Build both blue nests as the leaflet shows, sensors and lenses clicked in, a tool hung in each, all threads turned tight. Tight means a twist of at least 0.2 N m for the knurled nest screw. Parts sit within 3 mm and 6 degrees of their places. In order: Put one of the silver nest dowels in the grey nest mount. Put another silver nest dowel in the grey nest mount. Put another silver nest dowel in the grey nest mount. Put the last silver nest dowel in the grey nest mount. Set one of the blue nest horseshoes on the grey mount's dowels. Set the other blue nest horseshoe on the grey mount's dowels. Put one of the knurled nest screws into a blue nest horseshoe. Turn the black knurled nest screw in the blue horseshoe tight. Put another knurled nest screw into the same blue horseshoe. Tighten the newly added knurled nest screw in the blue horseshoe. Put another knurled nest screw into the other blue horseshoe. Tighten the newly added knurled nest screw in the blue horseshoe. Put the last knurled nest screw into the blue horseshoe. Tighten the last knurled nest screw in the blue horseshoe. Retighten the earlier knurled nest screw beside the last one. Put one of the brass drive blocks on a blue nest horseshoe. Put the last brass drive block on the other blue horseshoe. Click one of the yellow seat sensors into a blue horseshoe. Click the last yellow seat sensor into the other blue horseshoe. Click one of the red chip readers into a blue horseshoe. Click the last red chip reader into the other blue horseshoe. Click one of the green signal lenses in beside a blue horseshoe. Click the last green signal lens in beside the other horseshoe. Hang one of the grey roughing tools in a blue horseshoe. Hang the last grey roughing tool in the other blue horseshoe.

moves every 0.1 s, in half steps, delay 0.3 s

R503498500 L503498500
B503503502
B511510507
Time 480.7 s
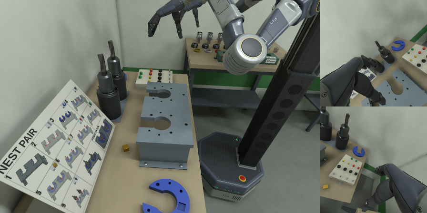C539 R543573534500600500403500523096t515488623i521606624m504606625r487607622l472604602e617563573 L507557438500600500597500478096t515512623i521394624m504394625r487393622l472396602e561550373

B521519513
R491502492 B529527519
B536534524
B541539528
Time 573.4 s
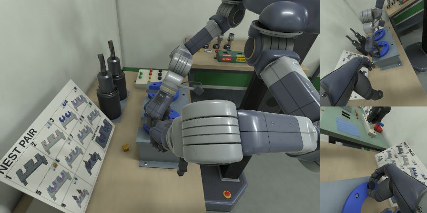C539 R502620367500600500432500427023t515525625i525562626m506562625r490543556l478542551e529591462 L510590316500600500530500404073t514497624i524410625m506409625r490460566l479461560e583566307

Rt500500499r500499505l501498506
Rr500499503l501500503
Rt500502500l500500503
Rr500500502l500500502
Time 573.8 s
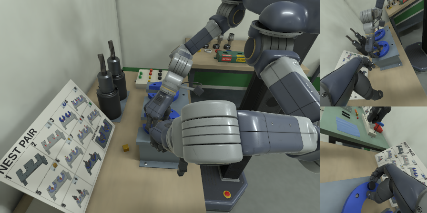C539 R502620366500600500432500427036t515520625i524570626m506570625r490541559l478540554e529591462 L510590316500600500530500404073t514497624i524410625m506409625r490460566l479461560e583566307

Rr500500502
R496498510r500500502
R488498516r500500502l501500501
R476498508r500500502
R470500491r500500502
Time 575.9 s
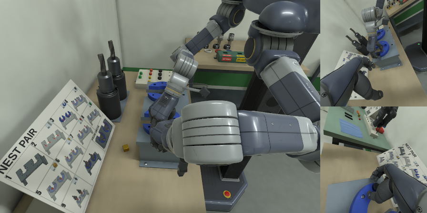C539 R508619367500600500433500426037t516522624i524571625m507576626r490540566l478539560e529593463 L511590316500600500530500405073t514497624i524410625m506409625r490460566l479461560e583566307

R496498443m500498500
R546496444i500499500
R569496486m500501500
R564496529t512507501m500501500
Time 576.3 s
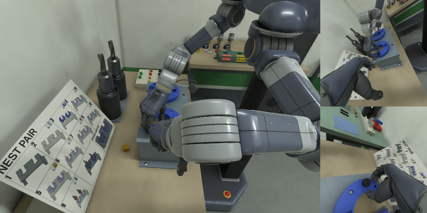C539 R497620367501600500432501426034t515523624i524571625m506570625r490540566l478539560e528589460 L510590317500600500529500404073t514497624i524410625m506409625r490460566l479461560e583566307

R510500559e498524551
R460500559t501501500
R435502521m498491499
R443502476t499500500m499492499
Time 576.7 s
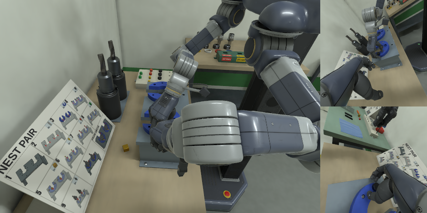C539 R508620367500600500433500426037t515522624i524571625m507576626r490540566l478539560e529593464 L511590316500600500530500405073t514497624i524410625m506409625r490460566l479461560e583566307

R496498443m500498500
R547498445
R569496486m500501500
R564496529t513507500m500501500
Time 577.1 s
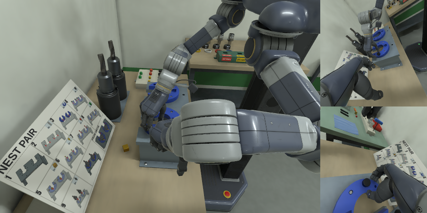C539 R497620367501600500432501426034t515522624i524571625m506570625r490540566l478539560e528589460 L510590317500600500529500404073t514497624i524410625m506409625r490460566l479461560e583566307

R510500559t504504500e498524551
R463500564t501501500
R460502547t499500500m499491498
R482504527m499490498
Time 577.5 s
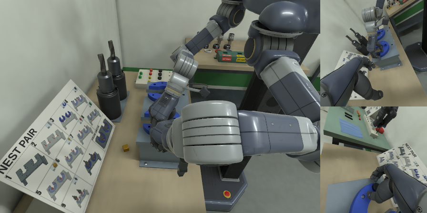C539 R508619367500600500433500426037t516522624i524571625m507576626r490540566l478539560e529593463 L511590315500600500530500405073t514497624i524410625m506409625r490460566l479461560e583566307

Ri498489499m500498500
Ri499490499
R503498494m500502500
R483498472i499491498
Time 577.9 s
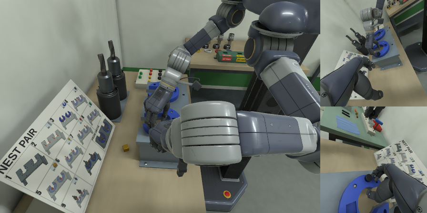C539 R501620374500600500432500426037t515523624i524577626m506571625r490540566l478539560e529594468 L510590316500600500530500404073t514497624i524410625m506409625r490460566l479461560e583566307

R468498450i500493498
R497498439i500499499
R543498447i501504501
R568498487i501505501
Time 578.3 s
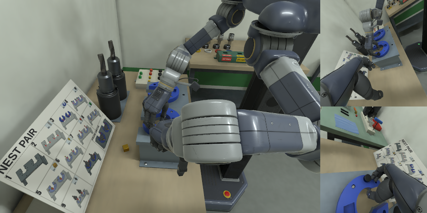C539 R498620370500600500432501426032t515522624i523567625m506571625r490540566l478539560e527590462 L511590316500600500530500404073t514497624i524410625m506409625r490460566l479461560e583566307

R563496530t512509500e508528532
R508500561t504504500e498522551
R459500557t500501500e492510545
R435502521m499490498e487488507
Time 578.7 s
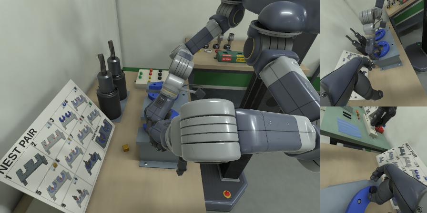C539 R506620364500600500433500426036t514521624i524570625m506572625r490540566l478539560e529592461 L510590316500600500530500404073t514497624i524410625m506409625r490460566l479461560e583566307

R443502476m500492499e488468466
R496496443i499497500m500498500e498468445
R546496444
R569498486m500501500
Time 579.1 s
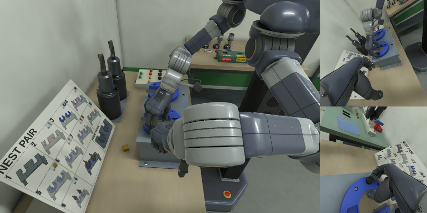C539 R500620371500600500432500426036t515523624i525574625m506573625r490540566l478539560e528592465 L511590316500600500530500405073t514497624i524410625m506409625r490460566l479461560e583566307

R564496529t512508500
R507498559t504504500m500501500
R457500559t501501500
R435504521m498491498
